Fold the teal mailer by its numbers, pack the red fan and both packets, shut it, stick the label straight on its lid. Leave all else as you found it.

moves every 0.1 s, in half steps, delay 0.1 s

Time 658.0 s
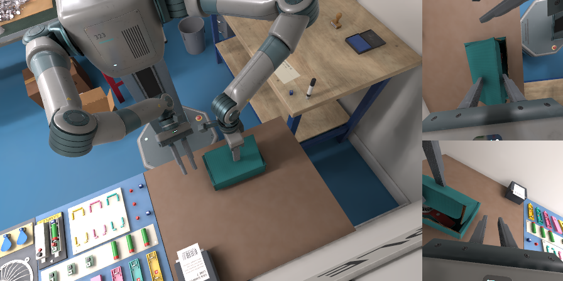C561 R455725334530561426422471445031e398631332 L496724354504599491466510593057e548620413

R486504370483448560500e386496450 L491530517477500492500
R486502368483448560504e389508457 L492526515483500495500
R486502370483448558500e396516464 L492520513
R486502370483448558503e402522469
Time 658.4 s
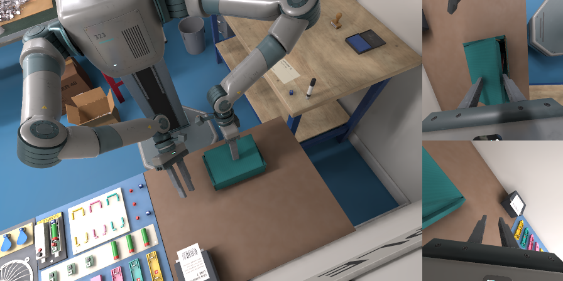C561 R453726313529564429454445431035e381628325 L496729356509597476466526591058e550623417

R486502370481448558500e417524477
R483504372481448560500e429524485 Le497498493
R483504372481448560500e447520488
R486500379483450556500e459516492 L497500504
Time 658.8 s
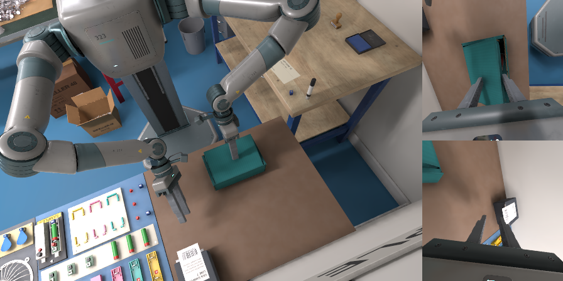C561 R451727292528567431495429429038e367631321 L495729357509596475466527590057e551625417

R489500411488464541500e475516494
R493500452492478523503
hold
hold
